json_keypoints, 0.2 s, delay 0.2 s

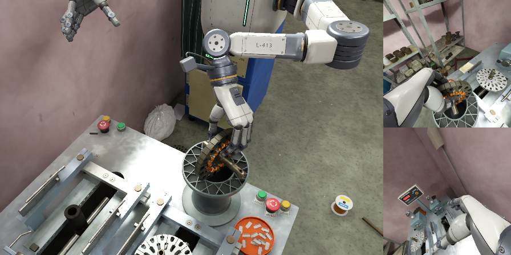R 437 -227 386, 61 69 -39, 74 -67 -5, 96, tips 15 -12 123, 21 106 124, 4 106 125, -13 107 122, -28 104 102. L 514 172 256, 35 -10 -93, -28 -96 0, 23, tips 16 -29 124, 21 -66 125, 4 -67 125, -13 -67 122, -28 -69 109. Camera 945 332 843, -58 -31 -76, -49 87 2
{"right": {"points": [364.0, -309.9, 432.9, 393.9, -187.7, 388.9, 479.6, -265.7, 383.4], "thumb": [15.0, -12.0, 123.1], "index": [21.1, 105.6, 124.2], "middle": [4.0, 106.3, 125.3], "ring": [-12.5, 106.7, 121.6], "little": [-28.1, 104.3, 102.2]}, "left": {"points": [471.0, 184.7, 367.2, 507.4, 151.8, 255.6, 519.7, 193.2, 255.8], "thumb": [15.6, -28.6, 123.8], "index": [20.7, -66.4, 125.3], "middle": [4.2, -67.1, 125.0], "ring": [-12.8, -67.1, 122.1], "little": [-27.9, -69.2, 109.4]}}

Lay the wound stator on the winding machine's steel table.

{"right": {"points": [364.0, -309.6, 433.0, 394.0, -187.5, 388.9, 479.7, -265.5, 383.5]}, "left": {"points": [471.1, 184.9, 372.0, 510.0, 160.4, 260.4, 517.3, 184.8, 260.5], "thumb": [19.6, -63.6, 107.7], "index": [19.8, -45.5, 117.9], "middle": [4.0, -55.1, 120.7], "ring": [-11.9, -59.1, 119.5], "little": [-27.2, -63.1, 109.4]}}
